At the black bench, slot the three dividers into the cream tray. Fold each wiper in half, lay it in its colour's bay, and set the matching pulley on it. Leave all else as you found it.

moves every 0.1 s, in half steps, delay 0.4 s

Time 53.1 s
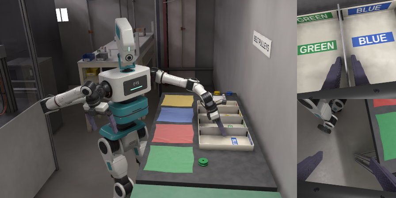C520 R435661576519596519584494447128e360625593 L609701626543590493484500401026e571644705

R565528522525552512500
R569524522525552516500
R571520525525552518500
R572518527523550518500
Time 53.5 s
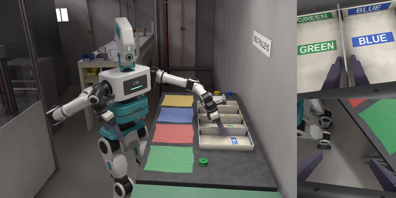C520 R447668580524593527557509418128e368638587 L609701626543590493484500401026e571644705

R574516527521548519500
R574514527521548523500
R574512529516548525500
R572510531514548527500e571502485
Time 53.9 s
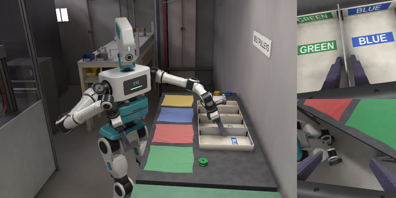C520 R462673585525590536520531407128e381648581 L609701626543590493484500401026e571644705

R568508530510548527500e569492486
R566506530506546528500e571490491
R564506532504544528500e572488495
R562506532502544526500e570484497
